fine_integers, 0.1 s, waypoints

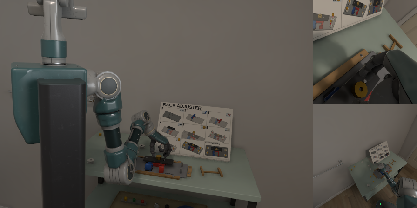R 243 -521 915, -1 0 -100, -31 -95 1, 42, tips 15 19 124, 24 75 125, 7 76 125, -10 40 66, -22 40 59. Base. Camera -828 109 1478, 85 -47 -23, -47 -88 7
24317,-52077,91530,30983,-4880,-109,4186,1474,1854,12388,2368,7519,12501,683,7560,12494,-1014,4016,6594,-2172,3953,5911,0,0,0

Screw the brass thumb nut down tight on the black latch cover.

24371,-52307,91316,30931,5579,44,4211,1467,1813,12389,2369,7507,12501,680,7566,12490,-1015,4017,6579,-2163,3962,5903,-8,-14,2
